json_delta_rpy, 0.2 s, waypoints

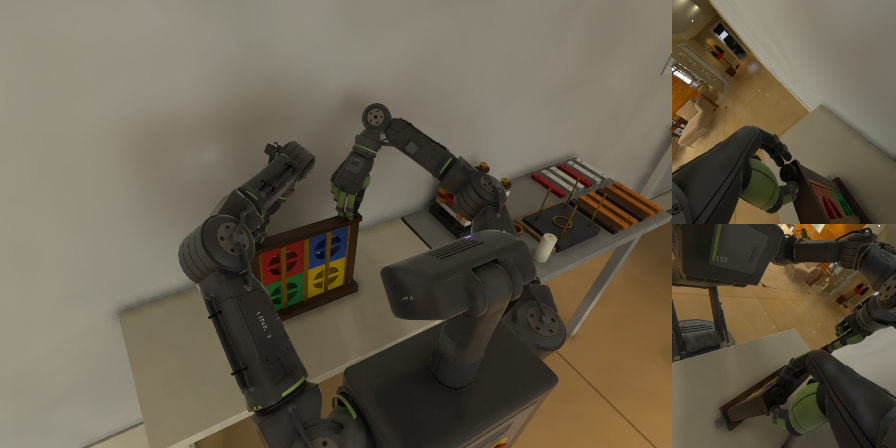R 519 -136 1042, 1 1 -100, -47 88 0, 28, tips 15 26 124, 24 68 125, 6 68 125, -10 40 66, -22 39 59. L 520 130 1043, 0 0 -100, -7 -100 0, 29, tips 15 -25 124, 23 -69 125, 7 -69 125, -10 -40 66, -21 -39 60. Base. Camera -190 346 1736, 64 -40 -66, -49 -87 5

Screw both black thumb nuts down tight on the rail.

{"right": {"position": {"x": 0.2, "y": -0.2, "z": 0.4}, "rotation": {"roll": -0.3, "pitch": -0.1, "yaw": -0.3}, "thumb": {"thumb_x": -0.2, "thumb_y": -0.2, "thumb_z": 0.0}, "middle": {"middle_x": -0.5, "middle_y": -0.2, "middle_z": -0.1}, "ring": {"ring_x": -0.1, "ring_y": 0.0, "ring_z": -0.3}, "little": {"little_x": 0.5, "little_y": 0.5, "little_z": -0.3}}, "left": {"position": {"x": 0.4, "y": 0.0, "z": -0.3}, "rotation": {"roll": 0.0, "pitch": -0.1, "yaw": -1.2}, "thumb": {"thumb_x": 0.1, "thumb_y": 0.0, "thumb_z": 0.0}, "index": {"index_x": 0.0, "index_y": -0.6, "index_z": 0.0}, "middle": {"middle_x": 0.0, "middle_y": 0.3, "middle_z": 0.9}, "ring": {"ring_x": -0.1, "ring_y": 0.2, "ring_z": -0.7}, "little": {"little_x": 0.2, "little_y": 0.1, "little_z": 0.1}}, "base": {"forward": -0.1, "left": 0.0, "turn_left": 0.0}}
